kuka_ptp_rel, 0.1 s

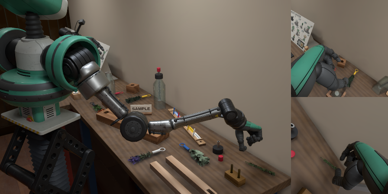R joints 13 35 48 70 31 -67 -49, 377 -721 89, -4 -26 -97, 99 -16 1, 12, tips 17 28 106, 17 67 107, 6 43 74, -10 40 66, -22 39 60. L joints 25 23 -1 126 26 -86 66, 529 197 337, 42 -59 -69, -84 -54 -4, 32, tips 15 -14 124, 15 -79 126, 7 -43 74, -10 -40 66, -21 -39 59. Torso joints 344. Base. Camera -631 -1034 724, 72 58 -38, 61 -79 -4

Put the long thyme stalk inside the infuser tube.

R: PTP_REL {A1 0.85, A2 -0.13, A3 -0.87, A4 -2.72, A5 -0.06, A6 2.30, A7 -0.76}
R: GRIP(12.5)
L: GRIP(31.7)
